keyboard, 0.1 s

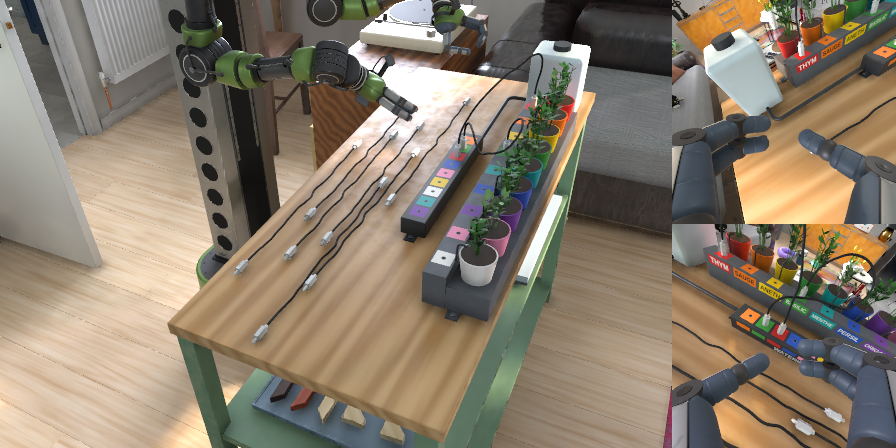R 137 683 1301, 82 54 -20, 0 -35 -94, 28, tips 0 -23 129, 12 22 131, -12 22 130. L 342 685 1657, 58 54 -61, -81 35 -47, 27, tips 0 23 129, 12 -21 131, -12 -22 131. Base. Camera 1627, -4 61 79, 100 6 0

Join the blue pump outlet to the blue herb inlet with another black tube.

R> a1 L> a1 r1 x1 B -17 -11 0.2
